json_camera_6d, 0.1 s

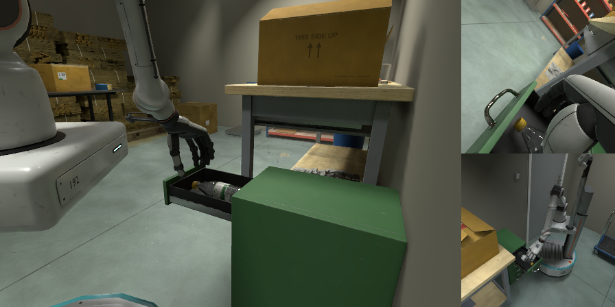R -141 47 868, 17 95 25, 39 -30 87, 84, tips 22 14 177, 30 118 178, 5 119 178, -18 120 172, -39 123 155. Camera 931, 0 -96 -29
{"arm": {"position": [-0.141, 0.047, 0.868], "rotation": [-0.904, 0.054, 0.424, 0.391, -0.295, 0.872], "gripper": 0.084, "thumb": [0.022, 0.014, 0.177], "index": [0.030, 0.118, 0.178], "middle": [0.005, 0.119, 0.178], "ring": [-0.018, 0.120, 0.172], "little": [-0.039, 0.123, 0.155]}}

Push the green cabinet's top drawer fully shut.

{"arm": {"position": [-0.194, 0.037, 0.889], "rotation": [-0.932, 0.101, 0.349, 0.300, -0.329, 0.896], "gripper": 0.084, "thumb": [0.022, 0.014, 0.177], "index": [0.030, 0.119, 0.178], "middle": [0.005, 0.120, 0.178], "ring": [-0.018, 0.120, 0.173], "little": [-0.039, 0.123, 0.155]}}
